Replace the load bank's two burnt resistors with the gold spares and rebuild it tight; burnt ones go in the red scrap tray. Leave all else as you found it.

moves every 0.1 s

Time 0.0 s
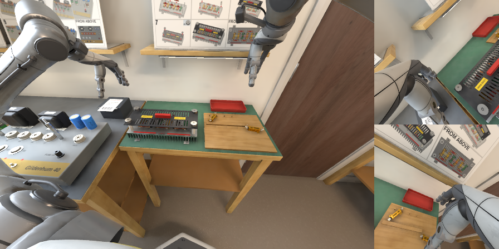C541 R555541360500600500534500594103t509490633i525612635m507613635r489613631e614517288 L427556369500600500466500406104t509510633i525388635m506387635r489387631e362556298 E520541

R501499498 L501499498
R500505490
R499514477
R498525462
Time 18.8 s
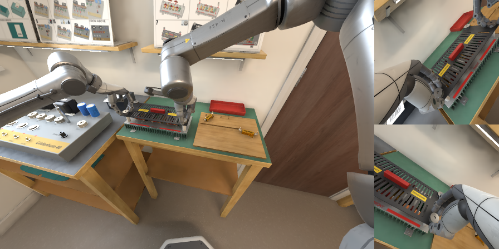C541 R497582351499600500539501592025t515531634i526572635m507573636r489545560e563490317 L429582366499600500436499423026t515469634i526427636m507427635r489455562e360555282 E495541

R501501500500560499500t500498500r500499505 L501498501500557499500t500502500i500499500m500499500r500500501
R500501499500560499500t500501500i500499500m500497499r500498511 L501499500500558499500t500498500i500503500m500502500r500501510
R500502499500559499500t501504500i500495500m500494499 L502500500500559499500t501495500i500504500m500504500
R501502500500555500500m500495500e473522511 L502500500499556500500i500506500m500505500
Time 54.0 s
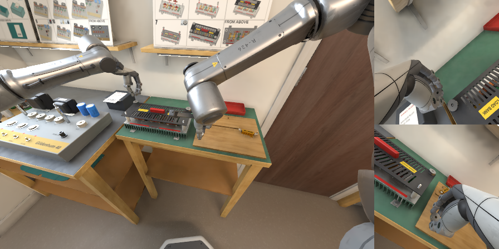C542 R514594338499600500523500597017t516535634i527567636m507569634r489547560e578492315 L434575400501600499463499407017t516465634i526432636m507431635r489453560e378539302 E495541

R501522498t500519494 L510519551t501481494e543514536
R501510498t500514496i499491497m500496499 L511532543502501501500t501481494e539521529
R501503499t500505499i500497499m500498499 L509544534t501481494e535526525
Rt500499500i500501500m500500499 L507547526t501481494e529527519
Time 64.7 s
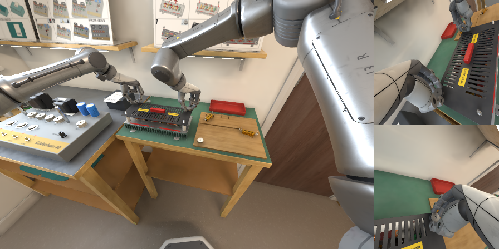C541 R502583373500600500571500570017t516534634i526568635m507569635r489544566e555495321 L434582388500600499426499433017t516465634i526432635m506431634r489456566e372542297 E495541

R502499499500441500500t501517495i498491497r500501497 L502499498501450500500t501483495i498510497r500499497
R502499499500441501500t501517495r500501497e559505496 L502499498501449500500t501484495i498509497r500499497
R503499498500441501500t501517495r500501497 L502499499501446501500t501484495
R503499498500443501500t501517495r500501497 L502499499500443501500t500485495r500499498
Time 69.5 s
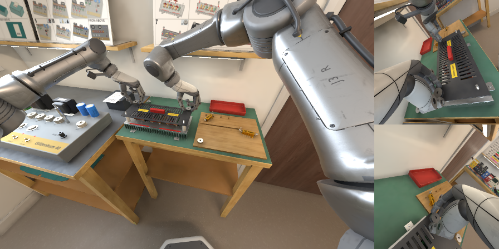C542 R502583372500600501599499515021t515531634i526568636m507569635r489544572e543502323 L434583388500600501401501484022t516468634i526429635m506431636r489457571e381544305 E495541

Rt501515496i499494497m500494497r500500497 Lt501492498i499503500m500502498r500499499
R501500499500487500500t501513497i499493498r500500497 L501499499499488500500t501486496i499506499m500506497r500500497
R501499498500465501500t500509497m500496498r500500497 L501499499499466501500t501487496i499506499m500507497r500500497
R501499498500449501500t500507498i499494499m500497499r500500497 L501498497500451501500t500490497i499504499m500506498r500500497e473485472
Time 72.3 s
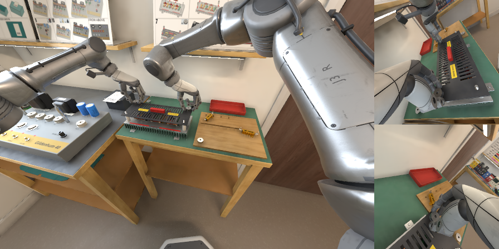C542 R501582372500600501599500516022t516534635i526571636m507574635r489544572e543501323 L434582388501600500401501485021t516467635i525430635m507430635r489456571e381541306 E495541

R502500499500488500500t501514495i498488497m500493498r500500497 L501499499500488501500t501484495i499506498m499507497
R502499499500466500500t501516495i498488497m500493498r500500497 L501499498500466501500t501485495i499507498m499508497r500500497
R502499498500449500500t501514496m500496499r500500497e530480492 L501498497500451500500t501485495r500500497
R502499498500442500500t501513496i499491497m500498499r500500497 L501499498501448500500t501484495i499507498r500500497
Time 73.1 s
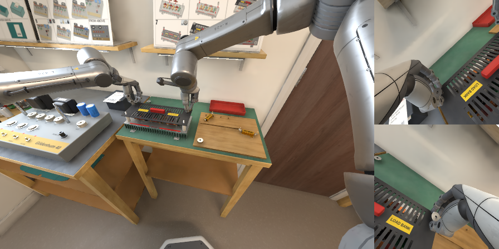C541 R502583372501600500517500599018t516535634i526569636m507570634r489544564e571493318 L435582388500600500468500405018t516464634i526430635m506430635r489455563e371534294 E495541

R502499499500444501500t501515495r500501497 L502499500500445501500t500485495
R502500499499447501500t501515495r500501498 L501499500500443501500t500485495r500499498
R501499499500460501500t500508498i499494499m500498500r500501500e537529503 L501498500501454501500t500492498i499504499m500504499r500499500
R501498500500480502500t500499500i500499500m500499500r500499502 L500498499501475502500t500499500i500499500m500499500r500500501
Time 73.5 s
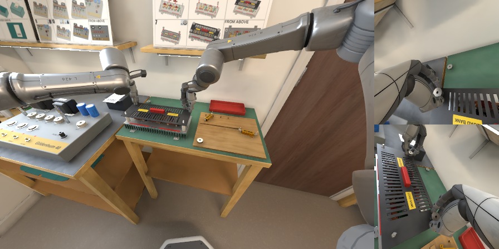C542 R502583372501600500448501585018t516535634i526569636m507571634r489546561e591504318 L435582388501600500540500408018t516465634i525431635m506430635r489454561e378533302 E495541

R499498499500504501500i500501500m500501500 L499497499500504501500t500500499
R499498498500528501500t500499500 L498497498499533501500t500500499i500499500m500499500r500501501e484500485
R498497498500546500500i500501500m500502500 L497497498499551500500i500499500m500499500
R498497499500555500500t500499500i500501500 L497498498500557500500t500501500i500498500m500499500
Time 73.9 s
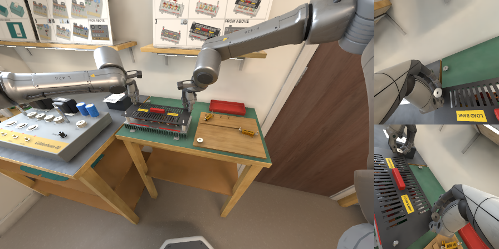C541 R502582372499600499474500597022t516533634i526571636m507572635r489544563e584497317 L435581388499600499508499400022t516466633i526428635m506428636r489455562e374533298 E495541

R499498500500559499500t500497500i500503500m500503500 L499499500501555499500t500503501i500498500m500497500
R501499500500560499500e435491505 L500499500501551499500i500498500
R501500500501560499500t500497500r500500502 L500499500500549499500t500502500i500499500m500499500r500500501
R500500500501560499500t500498500i499501499r500499505 L500499500500549499500t500503500m500501500r500501504
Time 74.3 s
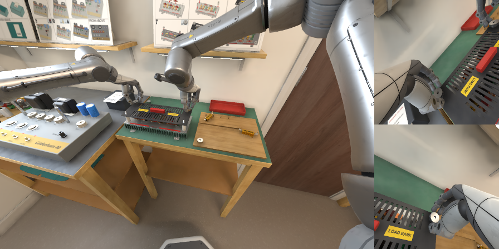C541 R502582372499600500554501584027t515530634i526574636m507575635r489544564e560492319 L434582388499600500439500421027t515469634i526426635m506425636r489455562e371535295 E495541

R500501499500559499500t501503500i499493499m500498501r500499508 L501500500500550499500t501497500i500503500m501504500r500501509
R500501499499559499500t501504500m500496500 L501500501500554500500i500504500m501505500
R501501499499547499500m500496500e466524510 L503500500500545499500i500504500m501505500
R501501499500524499500t501503500i500501500m500495500 L503500498499524499500t501496500i500499500m500500499
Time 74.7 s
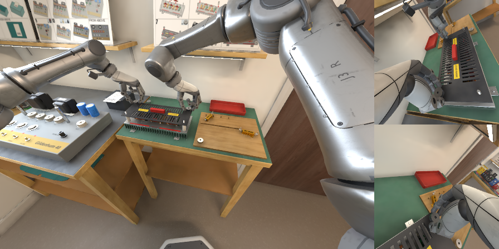C542 R502582373499600500596500527022t516533634i526569636m507573635r489543571e544500323 L434582389500600501404500473022t516467634i526428635m507429636r489456571e380541304 E495541

Rt500499500 L502498496499508500500t500498499i499500500m500501499
R501499496500501500500i500499500m500501500 Lt501491497i499504499m500504498r500500498
R501499498t500506499i499493499m500498499r500500499 Lt501489497i499506499m500508498r500500497
Rt501512497i499491498m500496498r500500497 Lt500491498i500504499m500507498r500500497
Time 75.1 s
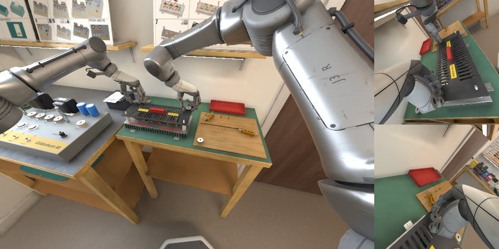C542 R502583372500600500599500515021t516533634i526570636m507570635r489543571e542501323 L434582388500600500401500485019t516466634i525430635m507430635r489456570e381541306 E495541

R500499499500487500500t501508498i499494498m500497499 L501499499500487500500t501490497m499507498r500500497e493497494
R501499499500465500500t500508498r500500497 L501499500500466501500t501489497r500500497
R501499499500448500500t500509497i499493498m500498499r500500497 L500499499500451501500t501489497m500506498r500500497
R501499499500443500500t500510497i499492498m500496499r500500497 L501499498501449500500t501488497i499505499m500506498r500500497e479482475
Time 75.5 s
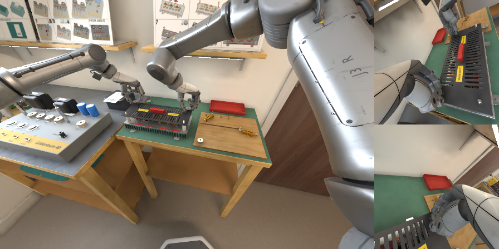C541 R502583372500600500584500554019t516534634i526570636m507569634r489543567e549496321 L434582388499600499415499448018t516465634i526430635m506431635r489456566e375538299 E495541

R501499499500442501500t501512497i498491498r500500497 L502499499501451499500t501487496i499506498m500508497r500499497
R502499499500442501500t501513496i498490497m500495498r500501497e554495495 L502499499501453500500t501486495i499507498r500499497
R502499499500442501500t501515496i498490497m500494498r500501497 L502500499501452500500t501485495r500499497
R501499499500441501500t501515495r500501497 L502500499501448500500t501485495
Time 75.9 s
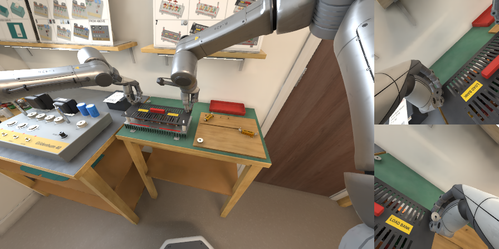C541 R502583372501600500517500599018t516535634i526569636m507569634r489544563e570493318 L434583388500600499467499406018t516465634i526431635m507431635r489455562e371532294 E495541

R501499499500443501500t501515495r500501498 L502499499501444500500t501486496r499499499
R501500499500448501500t500514495r500501498 L501499500500443501500t501486496m500508497r499498499
R501499499500461501500t500507498i499495499m500497499r500501500e536529503 L501499500500454501500t500493498i499503499m500504498r500499500e528496526
R501498499500480501500t500500501i500500501m500499500r500499501 L500498500500475501500t500499500i500499500m500499500r501501501
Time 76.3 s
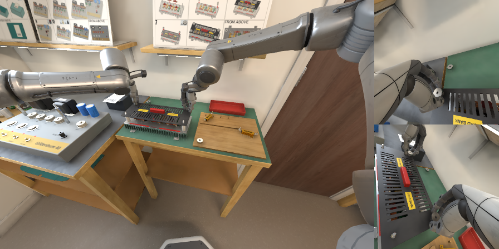C541 R502583372501600500452500588018t516535634i526569636m507569635r489545561e591504319 L435582388501600500534500406018t516465634i526431635m507431635r489453560e379531302 E495541

R499497498500504501500t500499500i500501500m500501500 L499497499500504501500t500500499
R498498498499528500500m500501500 L498497498499533500500m500499500r500501500
R498498498500545500500t500500499i500501499m500501499 L498498498499551500500t500499499i500499500m500499500
R499498499500555499500t500499500m500501500e441472499 L498498498500557499500t500501500i500498500m500499500e479504479
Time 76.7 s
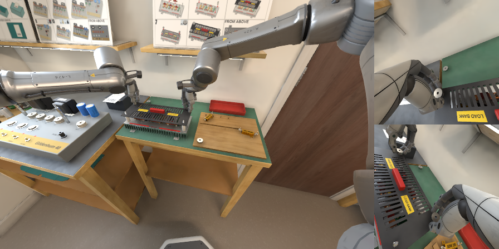C542 R502583372499600499474501597022t516533634i526571636m507572635r489544562e584498318 L435582388499600499508499400021t516467633i526429635m507429635r489455561e374531297 E495541

R500498500501559499500t500497500i500503500m500502500 L499499499501555499500t500502500i500497500m500498500
R501498500501560499500m500502500 L500498500501551499500m500498500
R501499500501560499500 L500499500500548499500i500499500
R501501500500560499500t500498500r500500504e441510509 L501499501500548499500t500502500r500501504
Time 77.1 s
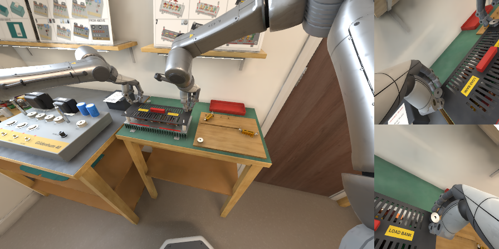C541 R502582373498600500554501584027t515530634i526573636m507574635r489544562e560492319 L434581388499600500439500421026t515469633i526427635m507427635r489455561e371533294 E495541

R500501500500560498500t500503501i500495500m500497501r500499509 L501500500499550499500t500499501i500502501m500504500r500502510
R500501500500559498500i500494500m500496501 L501500500499554499500t500498501i500503501m500505500
R501501499500546499500t501504500i500494499m500495500r500500505 L503500499499545499500i500504500m500505500r500500506
R502500498500525499500t501506500i500499500m500499500 L504500498500525499500t501496500i499501499m500500499
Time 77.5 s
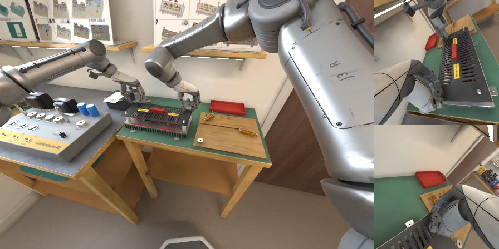C542 R502583373500600500598500522021t516533635i526569636m507571636r489543571e544500322 L434583389500600500402500478022t516468634i526428636m506431636r489457571e380540304 E495541

Rt501503500 Lt501496500m500499500
Rt501507498i499496499m500496498r500500499 Lt500497499i500502500m500502500
Rt501512495i498492497m500493497r500500497 Lt500494498i500505500m500506499r500500498
R501500499500488500500t501515495i498489497m499492497 L501499500499488500500t500492497i500506499m500508497r500500497
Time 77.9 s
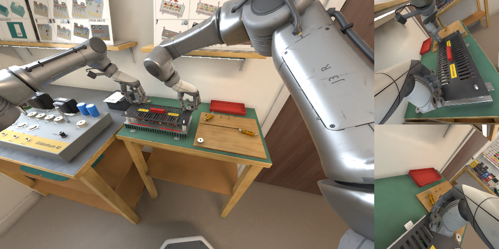C542 R502583372500600501599500515018t516535634i526569636m507569635r489544570e542501323 L434582388500600501401500485020t516466634i526430635m506430636r489456571e381540305 E495541

R501499499500466500500t501516495i498489497m499492498r500500497 L501499499499466500500t501490497i499505499m500508497r500500497e481488481
R501498498500448500500t501514496i499491497m500494498r500500497 L500498498500451500500t501488497r500500497
R502499498500442500500t501515495i499491497r500500497e540481491 L501498497501449500500t501487496i499505498m500507497r500500497
R502499498500441501500t501516495i498490497r500500497 L501499498501452500500t501487496i499507498m500509496r500500497
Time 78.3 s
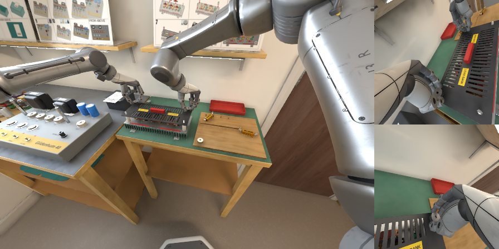C541 R502583373500600500578500562017t516535634i526568635m506568635r489544567e553494320 L434582388500600499420499440018t516465634i526431635m507431636r489456567e373533296 E495541

R502499498500442501500t501516495m500494498r500501497 L502499498501453500500t501485496i499508498m500510496r500500497
R502499499500441501500t501516495r500501497 L502499498501452500500t501486496r500499497
R502499499500441500500t501516495r500501497e561515499 L502499499501448500500t501485495r500499497
R502499499500444501500t501516495 L502499499501445501500t501486495r500499497
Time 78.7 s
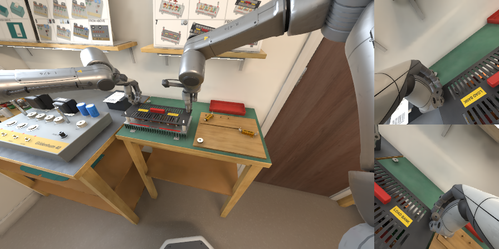C541 R502583372500600500506500600017t516535634i526568635m507569635r489545563e576494318 L434582388500600499475499403018t516465634i526431635m507431635r489456563e372529294 E495541

R501499499500448501500t501516495r500501498 L502499499500443501500t501485495m499510496r500499498
R501499499500460502500t500508498i499495499m500496499r500501500 L501498499501454501500t500493498i499504499m499505498r500499500
R501498499500480502500t500499500i501500500m500499500r500500501 L501497499501475501500t500500501i500499500m501500500r500501502
R500498499499504501500i500501500m500501500e496497500 L500497499500504501500t500501500m501499500
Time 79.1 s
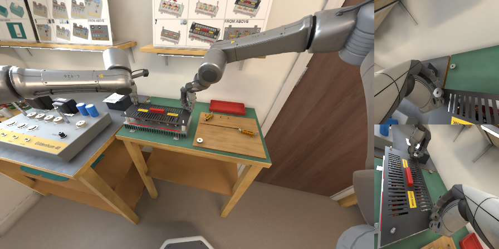C542 R502583372500600500444500583019t516534634i526569636m507569635r489546561e592504318 L434582388500600500544500410020t516467634i526431635m507431635r489455562e379528301 E495541

R499498498499528500500r500499501 L499497498499533500500i500499500
R498497498500545500500t500500499i499501500m500501500 L498497498500551500500t500500499i500499500m500499500e476502477
R498497499501555499500t500499500i500501500m500501500 L497498498501557500500t500501500i500498500
R500498500501559499500t499497500i500504500m500502499 L499498499501554499500t500503500i500497500m500497500
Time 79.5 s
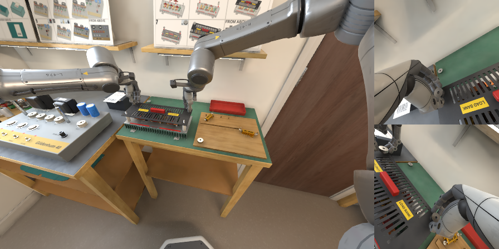C541 R502582372499600499494501600022t516533634i526571636m507572636r489545562e578494317 L435582388499600500486499401023t516467634i526428636m507428636r489456563e373529295 E495541

R501499500501560499500i500503500m500502499 L501498500500550499500i500497499m500497499
R501500500500560499500e437502507 L501498501500547499500m500497499
R501500500500560499500t500498500m501500500r500499504 L501499500500547499500t500502500i499500500m499500500r500500502
R500500500500559499500t500503500i500494499m500497500r500499509 L501500500500550499500t500497500i499503500m499504500r500501508
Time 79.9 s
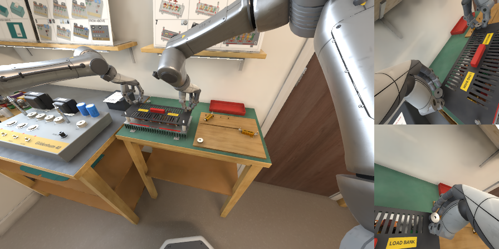C541 R502582373499600500571501571027t515530634i526574636m507574635r489544563e554493319 L434582388499600500426499433029t515470634i526425635m507425635r489456564e373532296 E495541

R500501499500559499500t501504500i500493499m500496500 L501501500500553499500
R501501499500547499500m500495500 L503500499500545499500i500504500m500505500r500500505
R501501498500525499500t500503500i500501500m500495500 L503500498499524499500t500497500i500499500m500505500
Ri499499500m500499500 L502498497499508500500m500505500
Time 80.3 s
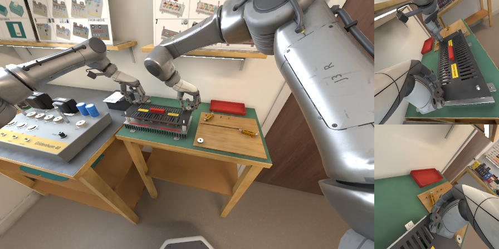C542 R502583372500600501599500516020t516533634i526569635m507570636r489544571e543500322 L434583388501600501401501484021t516468634i526429635m507431635r489457571e381539304 E495541

Rt501508498i499496499m500497498r500500498 Lt500501500i500499500m501500500
Rt501511496i499493498m499496497r500500497 Lt500494498i500504499m500503498r500500499
Rt501510497i499492498m499495498r500500497 Lt501488497i499508499m500507497r500500497
R501499499500487500500t500511496i499491497m500495498r500500497 L501499498500487501500t501484495i499508498m499509496
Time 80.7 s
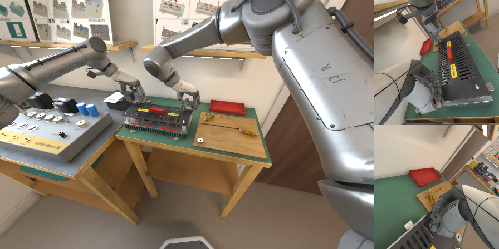C542 R501583372500600501599500515018t516535633i526569635m506569634r489544568e542501322 L434582388501600500401501485019t516466634i526430635m507431635r489457570e381539305 E495541

R502499499500465500500t500511497r500500497e515485493 L501499498500466501500t501488496i499505499m500507497r500500497e480488480
R502498498500449500500t500509498i499493498m500496499r500500497 L501498497500452501500t500490497i499503499m500506498r500500497
R502498498500443500500t500511497m500496499r500501497 L501499498500449500500t500489497i499505499m500507498r500500497
R502499499500442500500t500513496i498492498m500495498r500501497 L502499498501452499500t500488497i499506499m500509497r500500497
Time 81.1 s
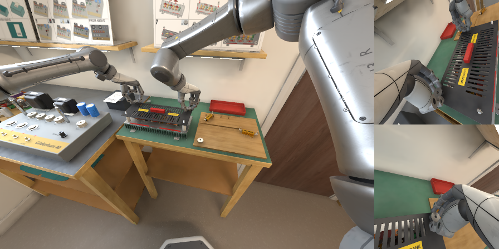C541 R502583372500600500578500562018t516534634i526569635m507569635r489544565e553493319 L434582388499600499419499441018t516465633i525430635m507431636r489456566e373532296 E495541

R502499499500441501500t501515496i498490498m500494498r500501497e554495495 L502499498501454500500t500487496i499507498m500510496r500499497
R502499499500441501500t501515496r500501497 L502499498501453500500t500486496m500509496r500499497
R502499499500442501500t500515495 L502499499501449500500t500487496r500499497
R502499499500444501500t500514495r500501499 L502499499501446500500t500487495r500499498
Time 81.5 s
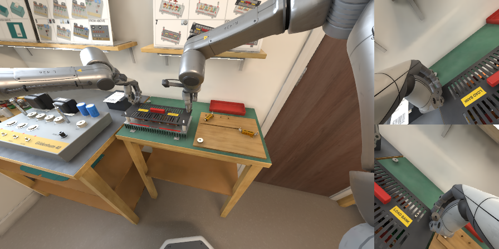C541 R502583372501600500496500600017t516535634i526569636m507569635r489546561e576494317 L434582388500600499483499401018t516465634i525431635m507431635r489455562e372528294 E495541

R501500499499448501500t500514496 L502499499500444501500t500486496e527494525
R501499500500461501500t500507498i499495499m500497499 L501498499500454501500t500493498i500503499m500504498
R501498500500480502500t500500501i500499500m500499500 L501497499501475502500t500500501i500499500m500500501r500501501
R500498498500504501500t500500499i500501500m500501500r500499500 L500497499501504501500t500500499m500499500
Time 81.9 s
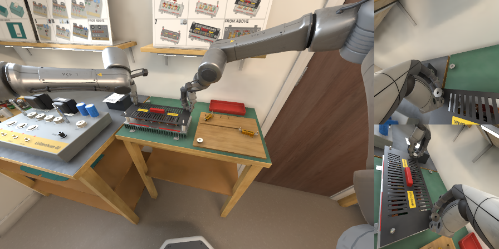C542 R502582372501600500445500584018t516534634i526569636m507569635r489546560e591504318 L434582388501600500540500408019t516466634i526431635m507431635r489455561e380526301 E495541

R499498498499528501500t500500499i500501500m500501500e472477497 L499497499500533500500t500500499
R498497498500545500500i500501500m500501500 L498497498500550500500t500500499i500499500m500499499
R498497499500555500500t500499500m500501499 L498498498500555500500t500501500i500498500e481504482
R500498500500559499500t499497500i500504499m500503499 L499499499500553499500t500502500i500498500m500498500
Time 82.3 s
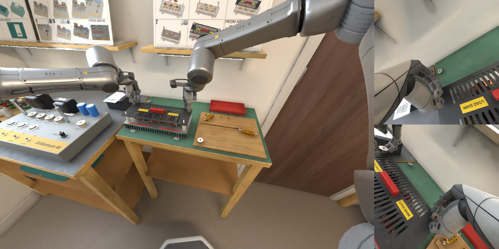C541 R502582372499600499494501600022t516533633i526571636m507573636r489545560e577493317 L435582388499600499485499401023t516467633i526428635m507429635r489456562e373527295 E495541

R501499501500560499500 L500499500500549499500i500498500
R501500500501560499500r500500501 L501499500500547499500i500499500
R500500500501560499500t500498500m500500501r500499506e441511508 L501499501500547499500t500501501i500501500m500499500r500500502
R500501499500559499500t500502501i500496500m500498501r500498511 L501500500500549499500t500499501i500502501m500504500r500501509
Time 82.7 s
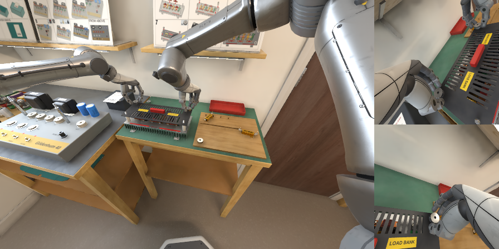C541 R502582373499600500570501571028t515530633i526574635m507574635r489545562e554492319 L434582388499600500426499433026t515469633i526426635m507427636r489456562e373531296 E495541

R500501499499559499500m500496500 L501500500500553499500t500497501i500503501m500506500r500501509
R501501499499547499500t500503501i500495500m500495500 L502500499499544499500t501496500i500504500
R501501499500525499500t501504500i500495500m500495500 L503500498499524499500t501496500i500501499m500500499
Rt501505500i500495500m500501500 L502499497t500499500i500502500m500501500
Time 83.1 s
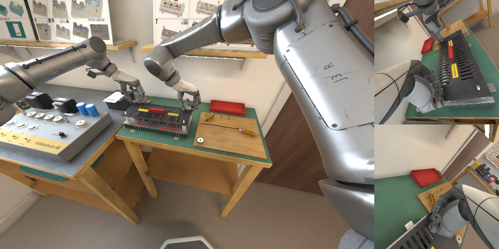C542 R502583372500600500599500516021t515532635i526569635m507570636r489543571e542500321 L434582388501600500401501484021t516467634i526429635m507431635r489457571e381538304 E495541

Rt500501500i499495500m500501500 Lt501493498i499504499m500504499r500500499
Rt501506498i499497499m500496498r500500499 Lt501486496i499508498m499508497r500500497
R501500499499488500500t501512496i498493497m500492497r500500497 L501500499499487501500t502483494i499509497m499511495e495494494
R501500498499466500500t502518494i498490496m500490497e515485493 L500499498500466501500t501483495i499508498m500510496r500500497
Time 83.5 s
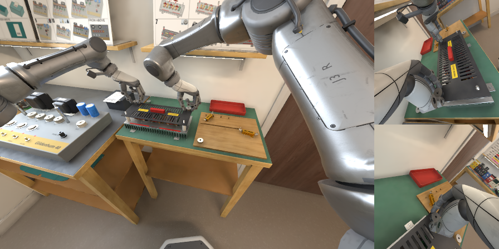C542 R502583372500600500598500521019t516534634i526568636m507569635r489543570e542500321 L434582388500600500402500479018t516466634i526431635m506432635r489457569e380537304 E495541

R501498497500448501500t501515495i498492497m500493498r500500497 L500498497500452501500t501485495i499507498m500507497r500500497
R502498497501442501500t501512496i499494498m500494498r500500497 L501499496501449500500t501484495i498508498m500508497r500500497
R502499498500441500500t501513496i498492498m500493498r500500497 L502499498501452500500t501485495i498509497r500500497
R502499499500441500500t501515495i498490497r500500497e553495495 L502499498501455500500t501485495r500499497
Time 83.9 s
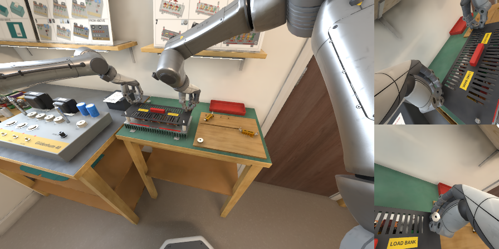C541 R502583372500600500556500583018t516534634i526569635m507569635r489543566e558492318 L434582388499600500437499423018t516465634i526430635m507431635r489457565e372528294 E495541

R502499499500441501500t501516495m500492497r500501497 L502499498501453500500t501485495r500499497
R502498498500441501500t501516495r500501497 L502499498501450500500t501485495m500509497r500499497
R502499499500444501500t501516495r500501497 L503499499501446500500t501485496i498510498r500499498
R501499499500447501500t501516495r500501498 L502499499501444500500t501485496e526494524
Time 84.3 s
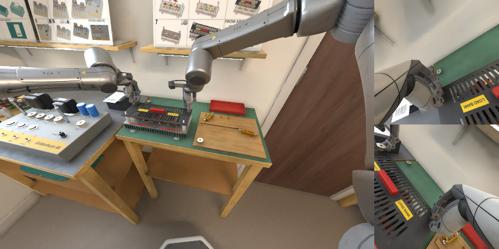C542 R502583372501600500477500597018t516535634i526568635m507569635r489544562e581496317 L434582388500600499501499400018t516465634i526430635m507432635r489455561e374525295 E495541

R501498499500461502500t500508498i499495499m500496499r500501500 L502498499501454501500t500492498i499505499m500505499
R501497499500480502500t500501500i500501500m500499500r500499502 L501498499500475501500t500499500i500499500m500499500r500501501
R500497499500504501500t500499500m500501500e497497500 L500497499500504501500t500500499
R499497498499528500500e472477497 L499497498500533500500i500498499m500499499
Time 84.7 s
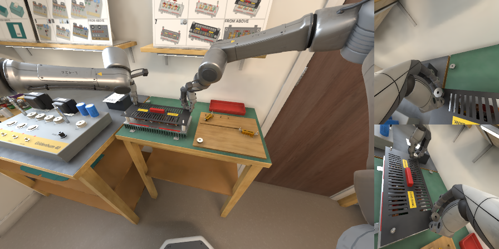C542 R502582372500600500447500585021t516533634i526570636m507570636r489544563e590502317 L434582388500600500536500407021t516467634i526429636m507430636r489456562e379523299 E495541

R498497498500545500500i500500499m500501500 L499497498500550500500t500500499
R499497499500555500500t500499500i500501500m500501500 L498498498500555499500i500498500m500499500
R500498500501558500500t500497500i500503500m500502499e436481501 L500498500501552499500t500503500i500497500m500498500
R501500500501559499500 L501498500501549499500m500498500
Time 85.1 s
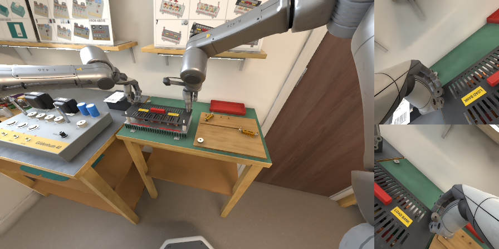C541 R502582372499600499515501599024t516532634i526572635m507573636r489544563e571491317 L434582388499600500466499406024t516468633i526426635m507428636r489456562e373526293 E495541

R501500500500560499500i500501500 L501499500500546499500i500499500
R500500500500560499500t500498500m500499500r500500503 L501499500500546499500t500502501i500501501m500499500r500500504
R500501500500559499500t500503500i500497500m500497500r500500508e447520511 L501500500500548499500t500499501m500504500r500501509
R500502499500559499500t501504500i500495500m500496500 L501500500500553500500t500497501i500505500m500505500
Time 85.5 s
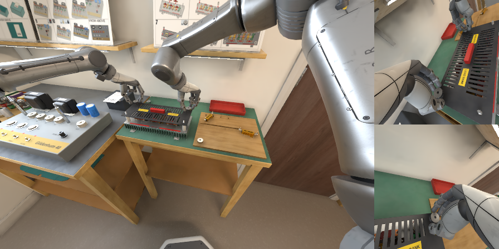C541 R502582373499600500584501555025t515530634i526572635m507573635r489543567e549494319 L434582388500600501415500447027t515470634i526426636m507428635r489457567e375532298 E495541

R501501499500547499500m500496500 L502500499499544499500t501495500i500506500m500505500
R501501499499524499500t500503500i499500500m500501500 L503500498499524499500t501495500i500504500m500500499
R501500498499507500500t500499500i499499500m500501500 L502499497t501495500i499500500
R501499497500501500500t500506498i499497499m500497499r500500499 Lt501494498i499503499m500504499
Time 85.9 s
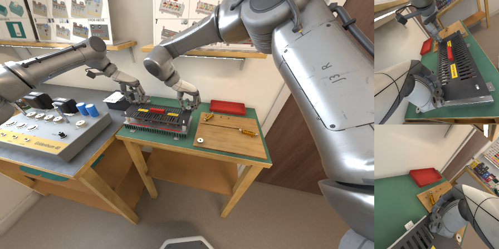C542 R501583372500600500599500516021t516533634i525570636m507572635r489544571e541500321 L434582388501600501401501485021t516466635i526429636m507429635r489457571e381537304 E495541

R501499498t501511497i499493498m500493498r500500497 Lt501489496i499507498m500509498r500500497
R501500498500488500500t500508498m500495499 L501499499499488501500t501485495i499509498m499511497e496494495
R502499498500466500500t500509497r500500497 L501499499499466501500t501483494m499510496r500500497
R502498498500448500500t500510497i499493498r500500497e529479490 L500498498500452501500t501483495i499507498r500500497
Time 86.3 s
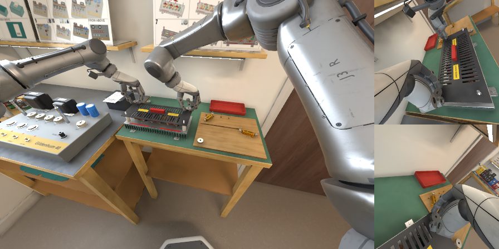C542 R502583372500600500593500536018t516534634i525569635m507569635r489544568e544497320 L434582388500600499406499465017t516465634i526431636m506432635r489457568e378534301 E495541

R502499498500442500500t501512496m500495498r500500497 L501498498501450500500t501484495r500500497
R502499498500441500500t501513496i499492498r500500497 L501499498501453500500t501484495r500500497
R502499499500441501500t501514496i499491498m499494498r500501497 L502499498501455500500t501485495r500499497
R502499499500441501500t501514496r500501497e559504498 L502499498501454500500t501485495r500499497e502486497
